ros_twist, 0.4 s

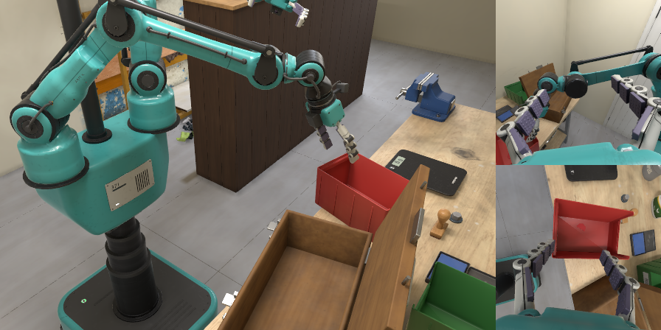R 654 272 1076, 26 31 -91, 91 -38 14, 90. L 432 277 1391, 44 -89 -7, -83 -44 34, 116. Camera 1040 -634 1677, -50 66 -56, 80 61 0

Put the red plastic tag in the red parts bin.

right_twist: {linear: {x: -0.126, y: -0.094, z: 0.061}, angular: {x: 0.20, y: -0.27, z: 0.00}}
right_gripper: {position: 0.116}
left_twist: {linear: {x: 0.000, y: 0.000, z: 0.000}, angular: {x: 0.00, y: 0.00, z: 0.00}}
left_gripper: {position: 0.116}
